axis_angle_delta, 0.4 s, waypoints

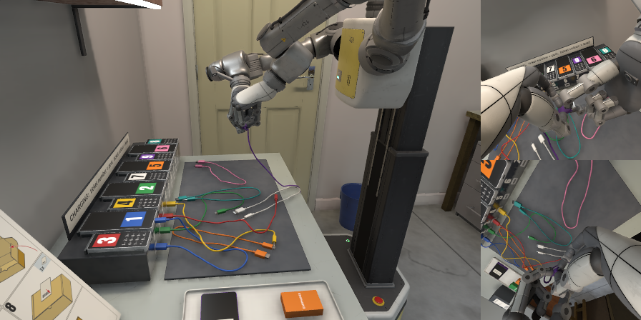R 495 259 211, -19 96 -20, 4 -20 -98, 1, tips 18 38 122, 19 62 124, 7 49 68, -11 46 60. L 493 272 208, 6 -26 -96, -97 -24 0, 2, tips 18 -38 122, 19 -64 124, 7 -48 68, -11 -47 60. Base. Camera 516 1117 487, -1 -91 -41, -100 1 0

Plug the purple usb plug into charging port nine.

right position: 0.0 0.1 0.0; rotation: -0.88 0.12 0.47 0.1; gripper: 1.3; thumb: -0.1 -0.8 0.0; index: -0.1 1.0 0.0; middle: 0.0 -0.2 0.9; ring: 0.0 -0.2 0.8
left position: 0.0 0.0 0.0; gripper: 0.0; thumb: 0.2 -2.4 -1.1; index: 0.5 2.4 -1.4; middle: 0.0 0.0 0.0; ring: 0.0 0.1 0.0
base: 0.0 0.0 0.0
